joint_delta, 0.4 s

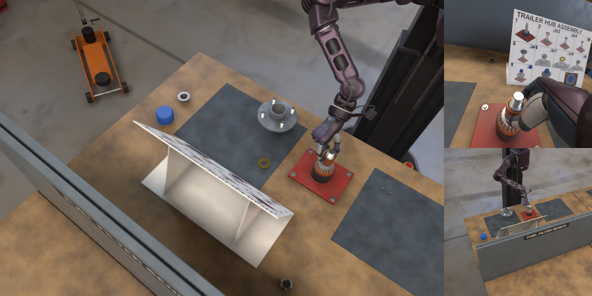R joints 94 60 -123 110 28 -51 133, 543 -252 101, 30 34 -89, 76 -65 0, 17, tips 12 19 104, 12 59 105, 5 38 53, -9 36 47, -18 35 42. Torso joints 736. Base. Camera 1160 -315 974, -50 -22 -84, -40 92 0

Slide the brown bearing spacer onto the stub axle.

R477495504489479506515485t501512497i502488497m500500500r500500500l500500500 B500500500
